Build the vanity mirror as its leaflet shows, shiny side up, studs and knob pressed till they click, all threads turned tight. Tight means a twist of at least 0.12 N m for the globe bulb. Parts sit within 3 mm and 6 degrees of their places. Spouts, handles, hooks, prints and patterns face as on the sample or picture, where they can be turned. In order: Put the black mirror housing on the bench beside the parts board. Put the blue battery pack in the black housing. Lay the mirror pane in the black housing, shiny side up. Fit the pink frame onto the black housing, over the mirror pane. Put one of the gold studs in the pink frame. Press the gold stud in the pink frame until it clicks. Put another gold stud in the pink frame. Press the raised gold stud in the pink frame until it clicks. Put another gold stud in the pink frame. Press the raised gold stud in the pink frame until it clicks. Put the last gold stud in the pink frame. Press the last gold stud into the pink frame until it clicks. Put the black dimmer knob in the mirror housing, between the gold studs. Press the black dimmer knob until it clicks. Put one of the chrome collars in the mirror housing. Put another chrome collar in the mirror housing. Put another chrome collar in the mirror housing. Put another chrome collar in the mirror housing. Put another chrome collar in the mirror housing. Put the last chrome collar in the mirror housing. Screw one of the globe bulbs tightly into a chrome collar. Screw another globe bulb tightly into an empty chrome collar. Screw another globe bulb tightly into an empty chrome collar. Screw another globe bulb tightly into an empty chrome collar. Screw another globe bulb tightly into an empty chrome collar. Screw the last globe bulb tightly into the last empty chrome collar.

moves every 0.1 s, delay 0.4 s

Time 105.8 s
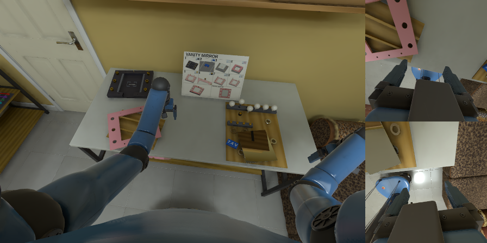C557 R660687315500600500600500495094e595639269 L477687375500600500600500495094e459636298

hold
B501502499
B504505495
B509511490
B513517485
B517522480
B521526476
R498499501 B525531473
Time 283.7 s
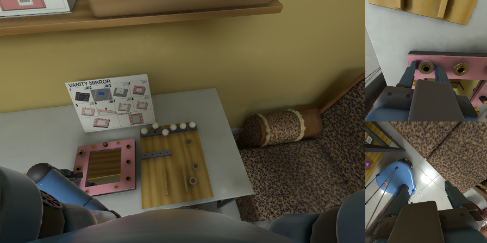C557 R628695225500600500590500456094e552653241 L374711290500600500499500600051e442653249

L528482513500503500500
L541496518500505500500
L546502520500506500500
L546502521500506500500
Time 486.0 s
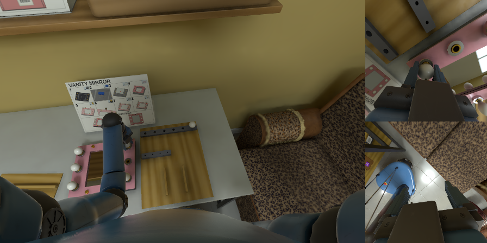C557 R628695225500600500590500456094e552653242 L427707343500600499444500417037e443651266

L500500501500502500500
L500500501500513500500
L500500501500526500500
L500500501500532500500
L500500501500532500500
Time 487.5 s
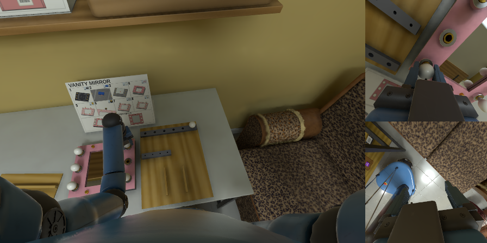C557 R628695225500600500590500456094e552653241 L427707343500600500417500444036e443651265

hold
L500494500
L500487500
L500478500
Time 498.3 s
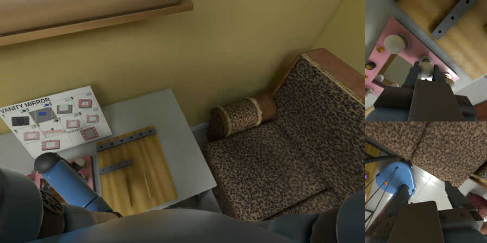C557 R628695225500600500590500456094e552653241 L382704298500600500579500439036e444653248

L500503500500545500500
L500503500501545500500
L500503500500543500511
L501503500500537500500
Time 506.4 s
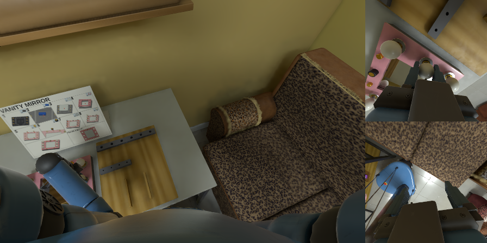C557 R628695225500600500590500456094e552653241 L382705298500600500556500417036e444653248

L500500500500541500500
L500500500500531500500
L500500500500517500500
hold
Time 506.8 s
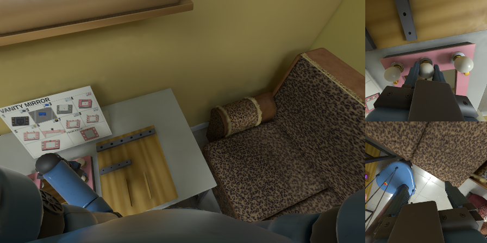C557 R628695225500600500590500456094e552653241 L382705298500600500491500400036e444653248

hold
hold
hold
L500500500500488500500
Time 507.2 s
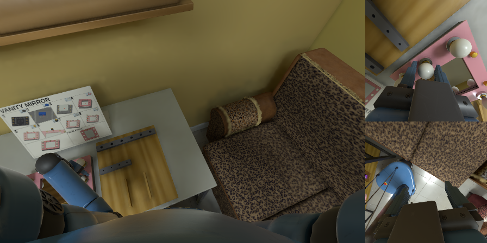C557 R628695225500600500590500456094e552653241 L382705298500600500455500411047e444653248

L500500500500475500500
L500500500500463500500
L500500500500454500500
L500500500500450500500
L500500500500449500500
L500500500500449500500
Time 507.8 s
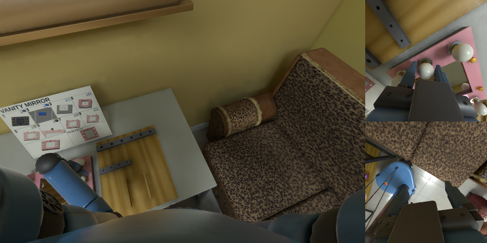C557 R628695225500600500590500456094e552653241 L382705298500600500479500402047e444653248

L500500500500449500500
L500499499500449500500
L500499499500449500500
L500500500500449500500
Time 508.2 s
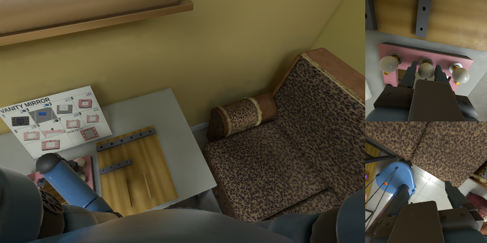C557 R628695225500600500590500456094e552653241 L382705298500600500544501410047e444653248

L500500500500449499500
L500500500500449500500
L500500500500449500500
L500500500500449500500
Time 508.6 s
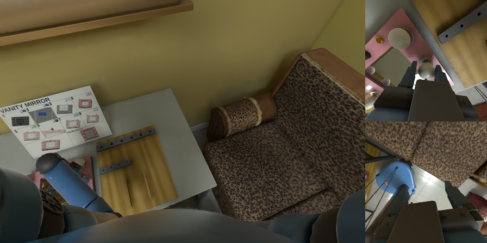C557 R628695225500600500590500456094e552653241 L382705298499600500597501476047e444653248

L500499500500449500500
L500499500500450500500
L500500500500450500500
L500500500500449500500
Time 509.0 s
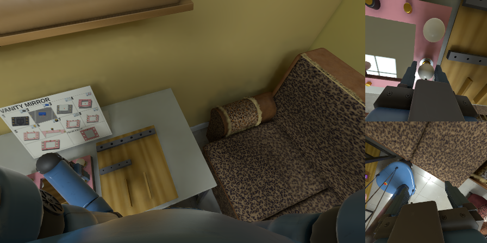C557 R628695225500600500590500456094e552653241 L382705298500600500590500543047e444653248

L500500500500449500500
L500500500500449500500
L500500500500449500500
L500499500500449500500
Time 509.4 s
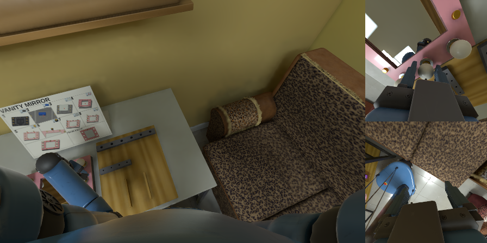C557 R628695225500600500590500456094e552653241 L382705298500600500525500597047e444653248

L500499500500449500500
L500500500500450500500
L500500500500449500500
L500500500500449500500
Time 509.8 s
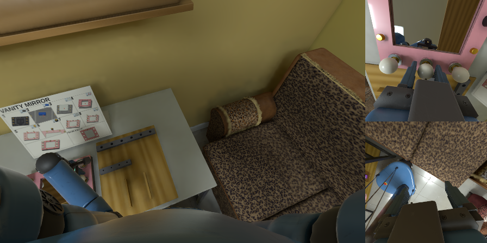C557 R628695225500600500590500456094e552653241 L382705298500600500450500587047e444653248

L500500500500450500500
L500500500500450500500
L500500500500451500494
L500500500500458500500
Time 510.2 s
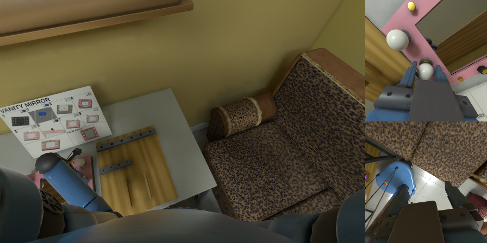C557 R628695225500600500590500456094e552653241 L382705298501600500404501526047e444653248

L500499500500469500500
L500499500500483501500
hold
L501500500500500500494
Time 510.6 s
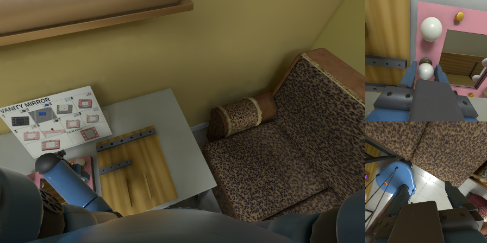C557 R628695225500600500590500456094e552653241 L382705298501600500411501454047e444653248

hold
L500500500500500500494
hold
L500500499500500500494
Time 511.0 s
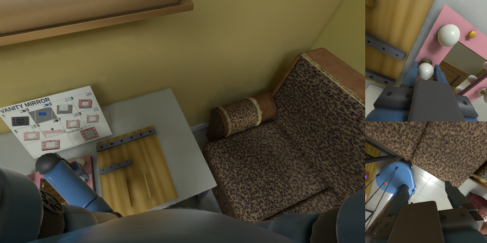C557 R628695225500600500590500456094e552653241 L382705298500600501423500436037e444653248

hold
hold
L500500500500512499500
L500500500500526500500
L500500500500538500500
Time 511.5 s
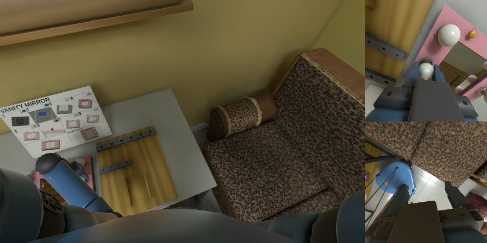C557 R628695225500600500590500456094e552653241 L382705298500600501423500436036e444653248

L500500500500546500500
L500500499500549500500
L500500499500550500500
L500501499500551500500
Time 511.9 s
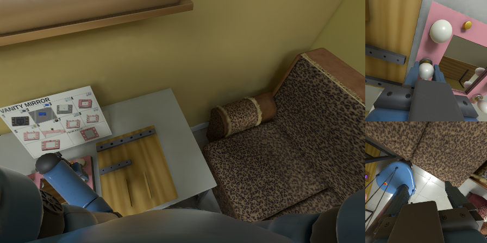C557 R628695225500600500590500456094e552653241 L382705298500600501409500459036e444653248

L500501499500551500500
L499501499500551500500
L499501499500551500500
L499501499500551500500
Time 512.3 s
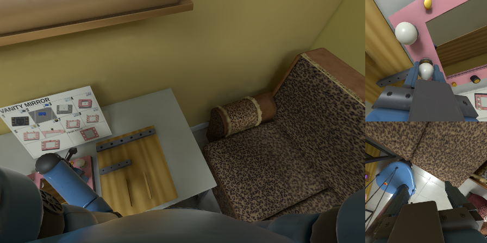C557 R628695225500600500590500456094e552653241 L382705298500600500405500532036e444653248

L499501500500551500500
L499501500500550500500
L499501500500551500500
L499501500500551500500
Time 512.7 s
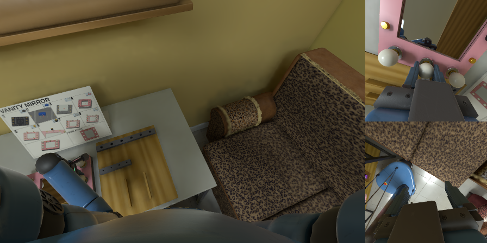C557 R628695225500600500590500456094e552653241 L382705298500600500455500590036e444653248

L499501500500551500500
L499501500500551500500
L499501500500551500500
L499501500500550500500
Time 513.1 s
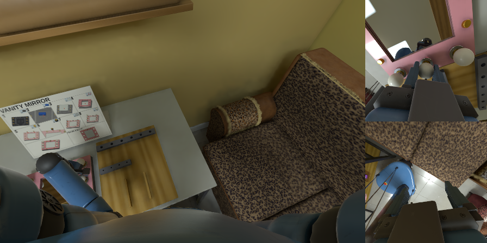C557 R628695225500600500590500456094e552653241 L382705298500600500531500595036e444653248

L499501500500550500500
L499501501500551500500
L499501501500549500500
L499501501500537500500
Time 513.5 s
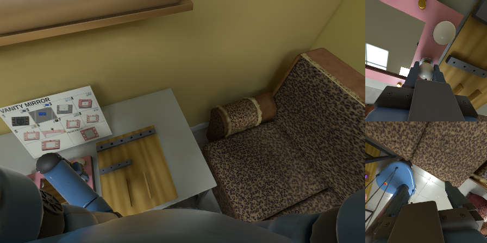C557 R628695225500600500590500456094e552653241 L382705298500600500593500537036e444653248

L499501501500524500500
L500501501500518500504
L500501501500516500500
L500501501500516500500
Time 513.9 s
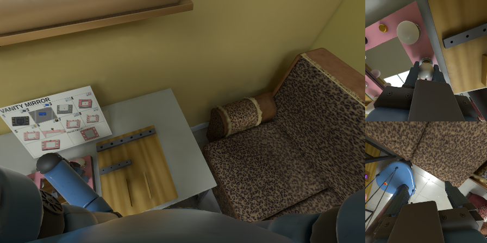C557 R628695225500600500590500456094e552653241 L382705298500600500597500475036e444653248

L500501501500519500500
L500501501500531500500
L500501501500544499500
L500501500500550499500
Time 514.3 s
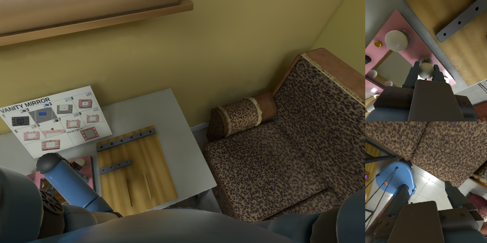C557 R628695225500600500590500456094e552653241 L382706298499600500586500449036e444653248

L500501500500550500500
L500501500500551500500
L500501500500549499512
L500501500500541499500
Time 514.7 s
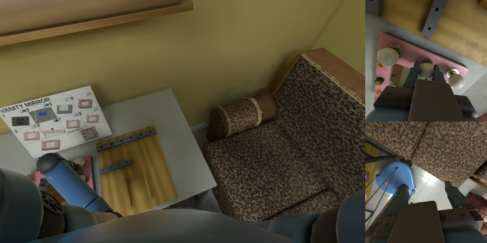C557 R628695225500600500590500456094e552653241 L382706298500600500547500412036e444653248

L500501500500531500500
L500501500500517500500
hold
hold
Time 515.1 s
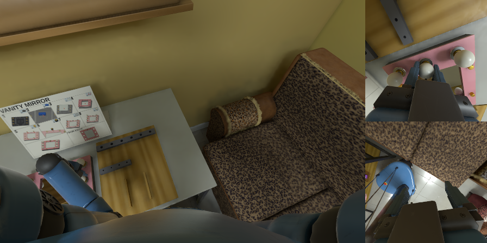C557 R628695225500600500590500456094e552653241 L382706298500600500469500405036e444653248

hold
hold
hold
L500499500500488500500
L500500500500475500500
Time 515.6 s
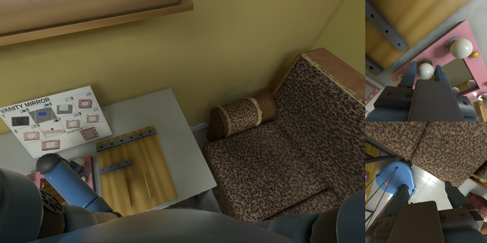C557 R628695225500600500590500456094e552653241 L382706298500600500455500411048e444653248

L500500500500463500500
L500500500500454500500
L500500500500450500500
L500500500500449500500
L500500500500449500500
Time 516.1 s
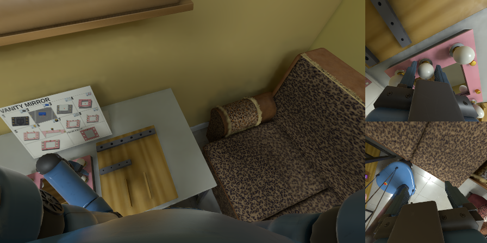C557 R628695225500600500590500456094e552653241 L382706298500600500488500401048e444653248

L500499500500449500500
L500499500500449500500
L500500500500449500500
L500500500500450500500
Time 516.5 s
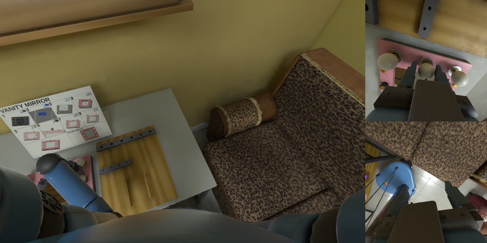C557 R628695225500600500590500456094e552653241 L382706298500600500561500420048e444653248

L500500500499450500500
L500500500500449500500
L500500500500449500500
L500500499500449500500
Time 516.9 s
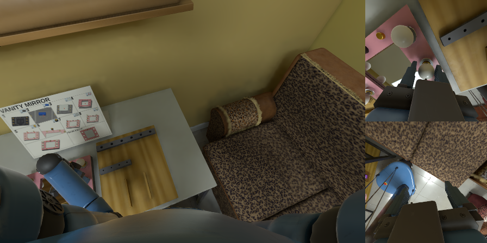C557 R628695225500600500590500456094e552653241 L382706298499600500599501486048e444653248

L500500500500449500500
L500500500500449500500
L500499500500450500500
L500499500500450500500
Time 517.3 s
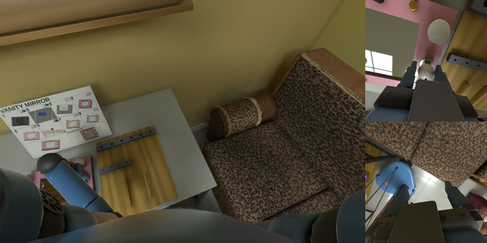C557 R628695225500600500590500456094e552653241 L382706298499600500580501559048e444653248

L500500500500449500500
L500500500500449500500
L500500500500449500500
L500500500500449500500
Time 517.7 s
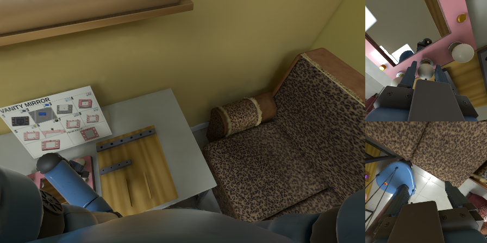C557 R628695225500600500590500456094e552653241 L382706298500600499526501597048e444653248

L500500500500449500500
L500500500500450500500
L500500500500450500500
L500499500500449500500
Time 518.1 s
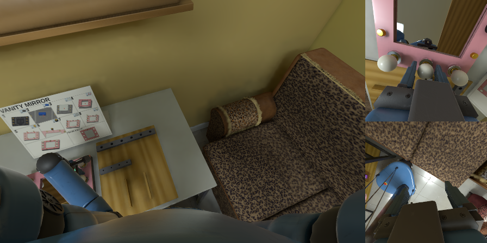C557 R628695225500600500590500456094e552653241 L382706298500600499442501581048e444653248

L500499500500449500500
L500500500500449500500
L500500500500451501494
L500500500500459501500
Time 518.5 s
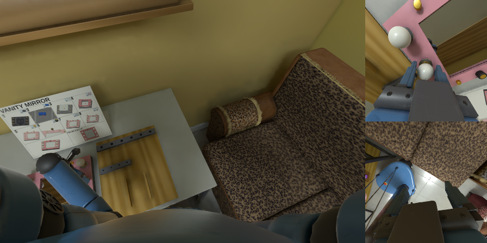C557 R628695225500600500590500456094e552653241 L382706298501600500402501518048e444653248

L501500500500469500500
L500500500500483500494
hold
L500500500500500500494
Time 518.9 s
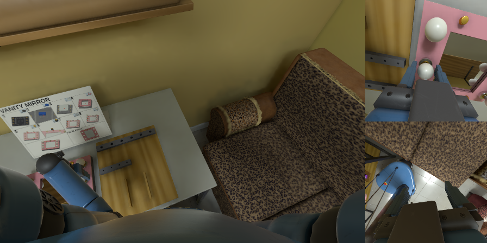C557 R628695225500600500590500456094e552653241 L382706298500600500414500449042e444653248

hold
L500500500500500500494
hold
hold
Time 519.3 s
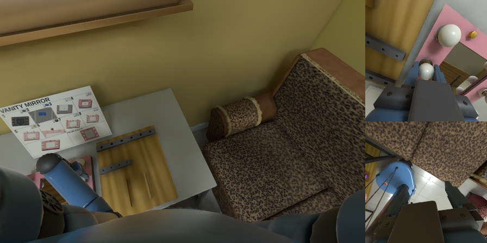C557 R628695225500600500590500456094e552653241 L382706298500600500423500436037e444653248

L500500500500512500500
L500500500500526500500
L500500500500539500500
L500500500500547500500
L500500500500551500500
L500500500500552500500
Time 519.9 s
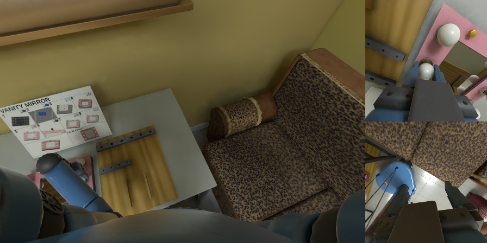C557 R628695225500600500590500456094e552653241 L382706298500600500415500447036e444653248

L499500500500552500500
L499500500500552500500
L499500500500552500500
L499500500500552500500
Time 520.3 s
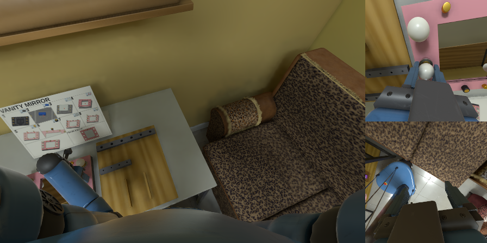C557 R628695225500600500590500456094e552653241 L382706298500600500400500506036e444653248

L499500500500552500500
L499500500500551500500
L499500500500552500500
L499500500500552500500
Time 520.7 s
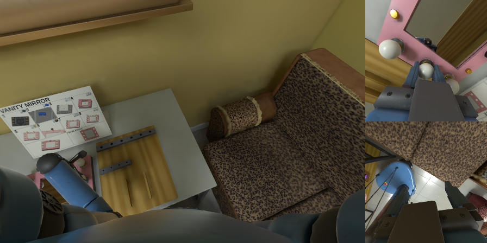C557 R628695225500600500590500456094e552653241 L382706298500600500442500582036e444653248

L499500500500552500500
L499500500500552500500
L499500500500552500500
L499500500500552500500
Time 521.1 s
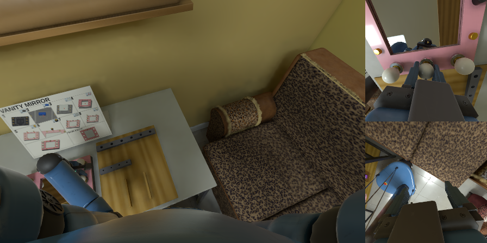C557 R628695225500600500590500456094e552653241 L382706298500600500508500600036e444653248

L499500500500552500500
L499500500500551500500
L499500500500552500500
L499500500500552500500
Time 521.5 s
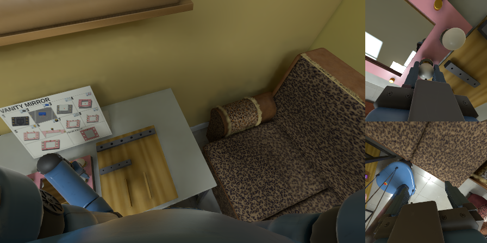C557 R628695225500600500590500456094e552653241 L382706298500600500583500556036e444653248

L499500501500552500500
L499500501500552500500
L500500500500552500500
L500500500500552500500
